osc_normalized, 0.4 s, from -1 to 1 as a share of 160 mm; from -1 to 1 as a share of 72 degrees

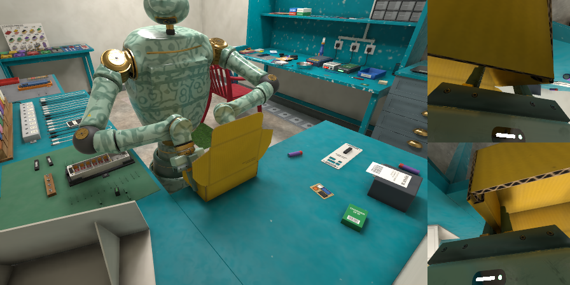R 526 -178 30, 49 -1 -87, 1 100 0, 9. L 542 38 43, 71 -1 -70, 1 100 0, 55. Base. Camera 1037 -489 578, -68 51 -53, 60 80 -1

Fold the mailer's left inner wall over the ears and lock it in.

[0.000, 0.000, 0.000, 0.000, 0.000, 0.000, 1.00, 0.001, 0.021, -0.005, -0.002, -0.001, 0.006, 0.72, 0.000, 0.000, 0.000]
